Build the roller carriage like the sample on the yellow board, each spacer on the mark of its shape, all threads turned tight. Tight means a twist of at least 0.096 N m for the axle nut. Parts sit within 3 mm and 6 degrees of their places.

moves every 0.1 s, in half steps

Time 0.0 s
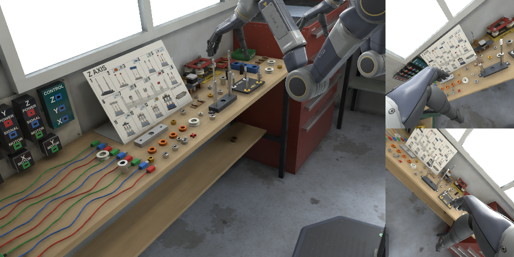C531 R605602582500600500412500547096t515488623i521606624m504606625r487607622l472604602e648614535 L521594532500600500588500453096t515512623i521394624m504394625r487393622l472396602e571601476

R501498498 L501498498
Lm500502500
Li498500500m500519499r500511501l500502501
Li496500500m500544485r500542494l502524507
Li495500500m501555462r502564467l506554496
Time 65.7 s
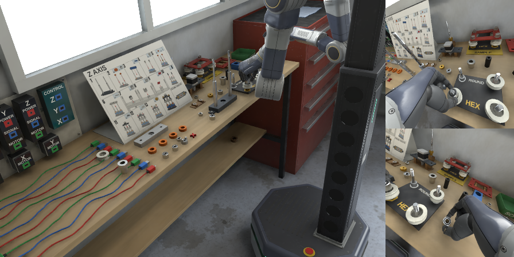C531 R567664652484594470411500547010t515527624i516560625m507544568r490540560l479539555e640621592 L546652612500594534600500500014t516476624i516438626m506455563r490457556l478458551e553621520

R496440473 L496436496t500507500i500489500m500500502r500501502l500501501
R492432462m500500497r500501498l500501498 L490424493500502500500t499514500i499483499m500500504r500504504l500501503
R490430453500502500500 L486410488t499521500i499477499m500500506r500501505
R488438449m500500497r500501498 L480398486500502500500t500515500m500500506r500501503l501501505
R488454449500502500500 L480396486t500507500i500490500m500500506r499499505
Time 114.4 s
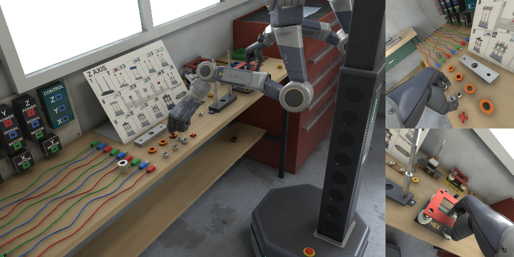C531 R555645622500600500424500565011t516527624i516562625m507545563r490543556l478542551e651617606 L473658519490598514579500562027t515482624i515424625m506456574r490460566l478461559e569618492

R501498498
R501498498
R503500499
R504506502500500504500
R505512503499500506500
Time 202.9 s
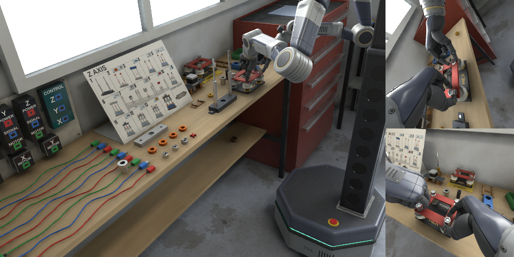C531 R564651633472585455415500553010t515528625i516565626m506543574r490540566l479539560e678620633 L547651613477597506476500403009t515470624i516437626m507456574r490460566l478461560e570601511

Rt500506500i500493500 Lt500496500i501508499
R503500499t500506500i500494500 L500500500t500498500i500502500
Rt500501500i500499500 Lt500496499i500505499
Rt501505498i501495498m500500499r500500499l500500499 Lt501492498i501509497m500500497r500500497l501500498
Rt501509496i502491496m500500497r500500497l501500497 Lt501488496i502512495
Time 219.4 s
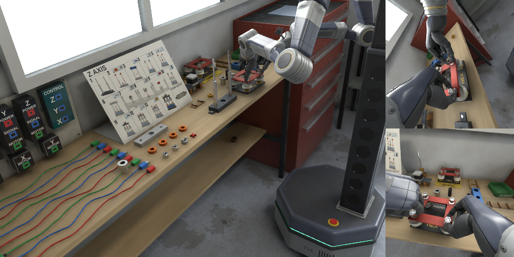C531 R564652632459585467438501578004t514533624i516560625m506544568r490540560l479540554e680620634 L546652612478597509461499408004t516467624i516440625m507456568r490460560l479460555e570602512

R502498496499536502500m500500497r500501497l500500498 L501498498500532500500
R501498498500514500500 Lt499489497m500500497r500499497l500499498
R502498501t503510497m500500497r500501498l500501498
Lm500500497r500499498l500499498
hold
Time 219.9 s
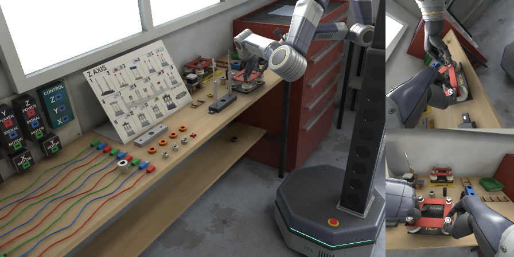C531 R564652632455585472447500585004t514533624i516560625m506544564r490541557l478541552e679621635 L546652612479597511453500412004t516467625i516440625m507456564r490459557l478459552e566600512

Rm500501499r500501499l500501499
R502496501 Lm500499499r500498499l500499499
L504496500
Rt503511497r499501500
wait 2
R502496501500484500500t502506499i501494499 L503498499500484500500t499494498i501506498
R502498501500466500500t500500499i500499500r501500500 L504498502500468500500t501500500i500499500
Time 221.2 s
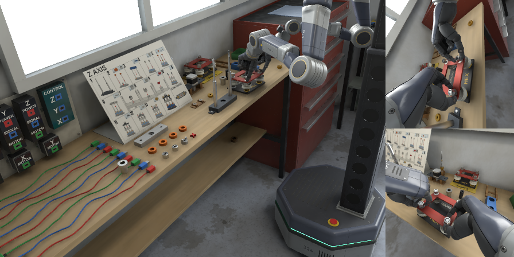C531 R564652632479585452409501541009t514529624i516563625m506545563r491542556l478542551e675621634 L546652612477597498508500400011t515471625i515436626m507455563r490457556l478458551e585610516

R495500502499426502500 L499498502499430502500i500499500m500503504r500503503l501503503e557532542
R494498499502416501500 L499498502499422502500m500500505r500502506l501502506
R495496497501430503500i500501500m500500502r500499501l500499501 L499498502499436502500m500502505r500501504l501501504
R498496499499466502500i499501500m500501504r499498504 L499496502499468502500m499500507l500500502
Rm500500504l500498505 Lr500500502l500500502
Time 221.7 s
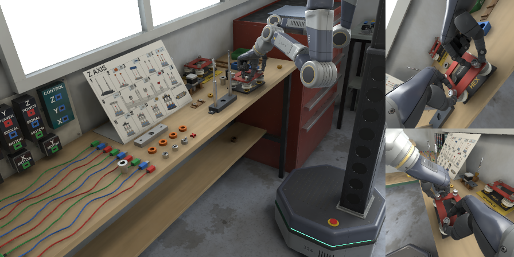C531 R563651633509585447401500483010t514529624i516564625m506545565r491541557l478541551e655621639 L546651613481597486560500420011t515472625i515435626m507457570r490459561l478460556e596617526

Rm500499507l500500504 L504500497500500500500m500499504
Rr500501504l501499503 Lr500500502
R503500499m500500503r500500504l501500502 Lr500500502l500500502
Rm500500502r500500504 Lm500500501r500500502
Rm500500502l500500502 Lr500500502
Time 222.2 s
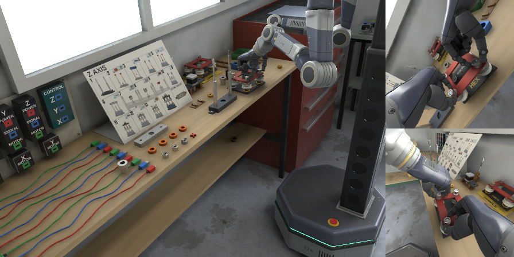C531 R563651632509585448401500483010t514529624i515565625m506544571r490541564l479540556e655621639 L546651613481597486560500420011t515472625i515435626m507457574r490460564l478460559e596617526

R503500499r500500502 L500500500
Rm500500502l500500502
Ll501501501
hold
Rl501500501
Rt500504500i500497500 Lt500494500i500505500
R501500498500498500500 Li501506500
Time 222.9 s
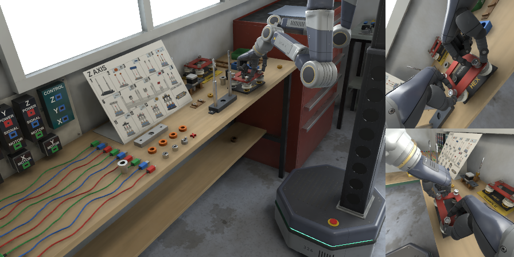C531 R563652632509585448401500483009t514529624i515564625m506544574r490541566l479540559e655621639 L546652613481597486560500420010t515471625i515436626m507457574r490460566l479461560e596617527

R501500498500496500500t500504500i500496500 L501498498500502500500t500496500i501506500
R501498498500506500500t500499500i500496500 L501498498500510500500t500500499i501506500
R503498499500522500500 L501500498500522500500t500495499i500502499e488490480
R507502499500554500500t501504499 L502502496500550500500t500490498i500506498m500500499l500499499
R512502499503580499500t502510498i501494498m500500498r500500498l500500498 L504500493500576500500t500486496i501509496m500500497r500500497l500500497e457474452
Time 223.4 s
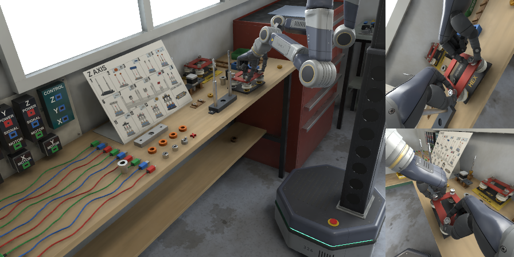C531 R563652632499585447400501503007t514530624i516560625m506544574r490541566l479540559e662622636 L546652613479597489542499409006t516469625i516441626m507457574r490460566l479461560e593615522

R513498497502580501500t502513497i502491497m500500497r500500497 L504498493500576500500t500484495i502511496l501500497e446470455
R508498497499570502500t501511497i502490496m500500497l501500497 L502500496502564501500t500487496i502513496m500500497r500500497l501500497e438468467
R506498496499564502500t501510497i502488496m500500497r500500497 L501500498502558501500m500500497r500500497l501499497
R505498494500560500500m500500497r500500497l501500498 L499498497500558500500m500500497
R505498494500560500500m500500497l500500498 L499498497500558500500m500500497r500500497l500500498
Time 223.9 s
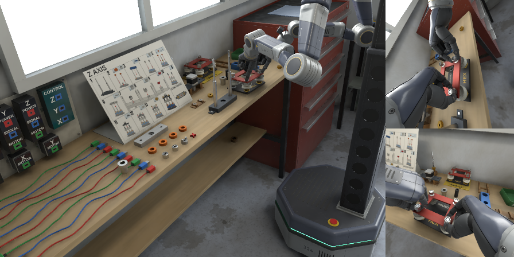C531 R564652632467585460424501564004t514533624i516561625m506544570r490540562l479540556e680620634 L546652612476597504480499402004t516467625i515440626m507456569r491460561l479460555e576606513

R505498494499560502500m500500497r500500497l500500498 L499498497500556500500m500500497r499500497l500500498
R503496495499542502500 L499498497500538500500
R501496498500518500500m500500497r500501497l500501498 Lt499488496m500500497r500499498l500499498
L503498499500504500500
Rt503511497m500500497r500501498l500501498 Lm500500497r500499498
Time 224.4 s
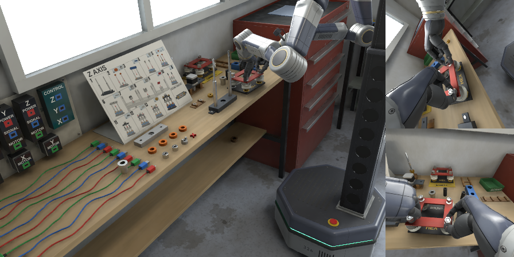C531 R564652631456585472447501585004t513533624i516560625m507544565r490541558l479541553e679621636 L546652612479597511453500412004t516467625i515440626m507456565r490459558l479460552e566600512

hold
Lm500499498r499499499l500499499
Rm500501499r499501499l500501499
hold
R502496501 L504496500t498488496r500498499
R502494501
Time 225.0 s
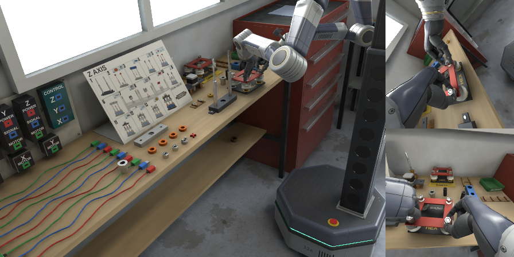C531 R564652632456585471447501585005t513533624i516560625m507545563r490542556l478542551e678621636 L546652612479597511453500412005t516467625i515440626m507455563r490458556l478458551e566600512

Rt504511497r500501499
hold
hold
R502496501499486502500t503508498i501493498 L502498501500484500500t500492498i502509497
R501498503500468500500t500502500i500498500 L502498501500466500500t500498500i500502500
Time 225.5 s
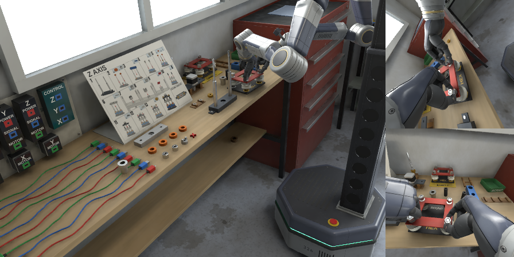C531 R564652632457585469443501582005t514532624i516560625m507545563r490543556l478542551e679621635 L546652612479597510457500410005t515467625i516440626m507455563r490457556l478458551e568601512

R501498503500452500500t500499500i500501500 L504498502500456500500t500501500i500499500
R498498504500442500500t499498500i500503500 L504498502500450500500t501502500i499497500
R497500505502438501500t499497500 L503498504500446500500t501503500i499496500
R496500503502434501500i500502500 L501498503499442502500t501504500
R497500501500432500500 L501500503499438502500i500497500
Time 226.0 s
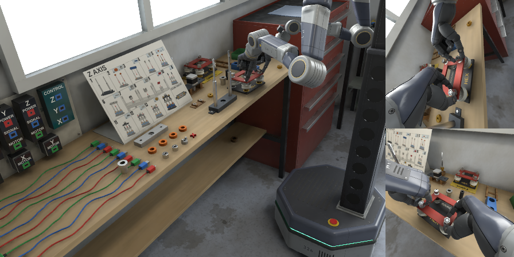C531 R564652632479585452409501541010t513529625i516563625m507545563r490543556l478542551e675621634 L546651612476597499505500400011t515471625i515436626m507455563r490457556l478458551e584610515

R496500500500426500500 L501500503500434500500t500501499m500500502r500501502l500501501
R494498499500416500500t501500500m500500502r500499502l500499501 L501498503500428500500t500499499m500501505r500502504l500501503e545528548
R494496499499424502500i499501500m500499505r500497503 L499498502499434502500m500501504r500504505l500501503
R498496499499458502500m500499507r500498506l501498505 L499496502499462502500t500499500i500501499m499501507r500502506l501502506
Rt501500500m500500503r500499504l501499503 Lm499500504r500500504l500500503
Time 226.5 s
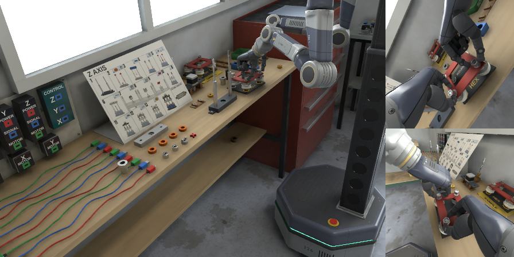C531 R563651632511585448402500480010t514529625i515565625m507544567r490540559l478541553e653621639 L545651613481597487557500418011t515472624i515434626m507456568r490460561l478460555e596617526

R504498496500498500500m500498504r500500503l501499506 L504498497m499499504r500499503l500500503
R504498497m500499504r500500502 Lm500500502r500500502l500500502
Rm499500505r500500502l500499504 Lm500500502r500500502
Rm500500502r500500502l500500502 Lm500500502r500500502
Rm500501502r500500502 Lm500500502l501500501
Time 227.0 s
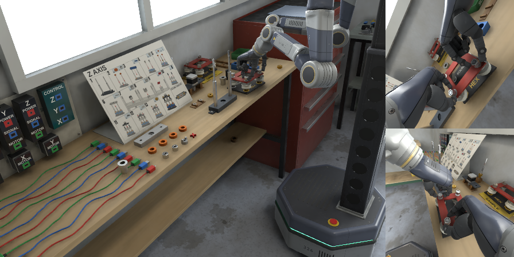C531 R563651632511585448402500479010t515529625i515565626m506543573r490540564l478539559e653621639 L546651613480597486557500418011t515471624i515435625m506457572r490460565l478461559e596617526

R501502498r500500502 L500500500m500500502
R501504498r500500502
hold
L503500499
hold
Rt500503500i500497500 Lt500498500i500501500
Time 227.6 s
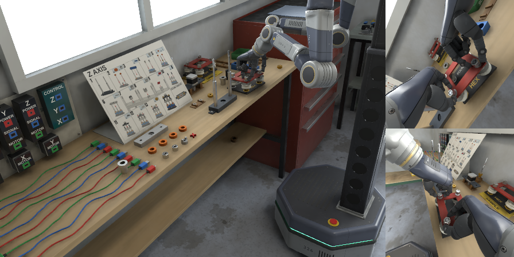C531 R563652632511585448402500479010t515529625i515565625m507544574r490540566l478539560e653621639 L545652613480597486557500418011t515471624i515435625m506457574r490459566l479461559e596617526

R501498498500496500500t500506500i500495500 Lt500496500i500504500
R501498498500492500500i500495500 L501500498t500496500
R500498500502494501500t501501500i501494500 Lt500501500i500504500
Rt501503499i501498499 Li500504500
R501500498500506500500t501508498i501494498m500500499r500500499l501500499 L500498500500508500500i500504500
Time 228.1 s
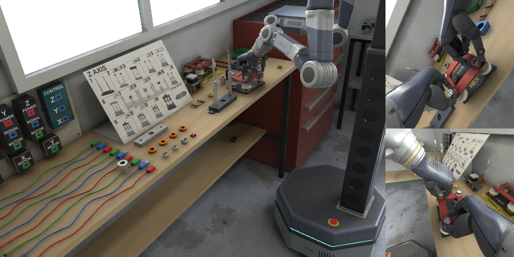C531 R563652632513585449403500476006t515531625i516560626m507544574r490540566l478539560e652621640 L545652613480597486557500418008t515471624i516440625m506457574r490459566l479461559e596617526

R503500499500518500500t500513496i501491496m500500497r500500497l501500497 L501498498500518500500t500499500i500501500
R507500499500550500500t501515496i501489497 L504500496500544500500t500494499i500503499e479484467
R510500498500582500500m500500497r500500497 L505500494500570500500t500490498i501507497m500500497r500500497l500500498
R510500498500586500500t501514496m500500497r500500497l500500498 L503498495500574500500t501489497i502511496e447470458
R508500497500574500500m500500497l501500498 L502498496500564500500i502512496m500500497r500500497l501500497
